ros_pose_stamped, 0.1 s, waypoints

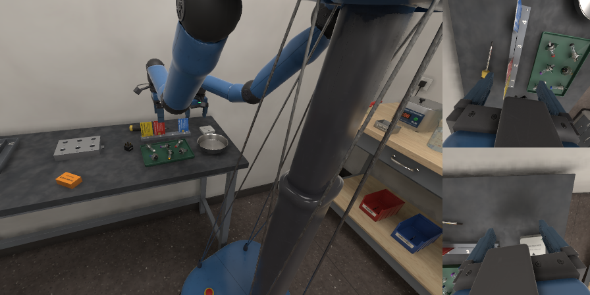R 657 -132 64, 19 -2 -98, -12 -99 0, 94. L 633 93 131, 0 0 -100, -96 27 0, 94. Base. Camera -305 490 608, 63 -55 -54, -61 -79 8
right_pose: {position: {x: 0.6566, y: -0.1320, z: 0.0641}, orientation: {x: 0.994, y: -0.059, z: 0.096, w: 0.005}}
right_gripper: {position: 0.0940}
left_pose: {position: {x: 0.6326, y: 0.0933, z: 0.1308}, orientation: {x: -0.603, y: 0.798, z: 0.001, w: 0.002}}
left_gripper: {position: 0.0940}
base: {forward: 0.0000, left: 0.0000, turn_left: 0.000}

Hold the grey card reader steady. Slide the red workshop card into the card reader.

right_pose: {position: {x: 0.6503, y: -0.1334, z: 0.0636}, orientation: {x: 0.994, y: -0.057, z: 0.095, w: 0.007}}
right_gripper: {position: 0.0880}
left_pose: {position: {x: 0.6348, y: 0.0928, z: 0.1294}, orientation: {x: -0.606, y: 0.795, z: 0.000, w: 0.001}}
left_gripper: {position: 0.0540}
